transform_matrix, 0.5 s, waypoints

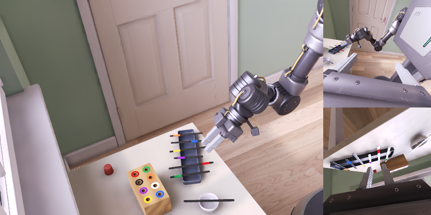R 550 -245 81, 74 -10 -66, 23 97 10, 28. L 343 148 289, -23 -94 -27, -97 22 4, 110. Camera 922 511 948, -23 -74 -63, -91 40 -13
right matrix: -0.631 0.226 0.742 0.550 0.227 0.969 -0.102 -0.245 -0.742 0.104 -0.663 0.081; gripper: 0.028
left matrix: -0.026 -0.974 -0.226 0.343 -0.272 0.224 -0.936 0.148 0.962 0.037 -0.271 0.289; gripper: 0.110

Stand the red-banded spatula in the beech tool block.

right matrix: -0.688 0.329 0.647 0.531 0.238 0.944 -0.227 -0.215 -0.686 -0.002 -0.728 0.066
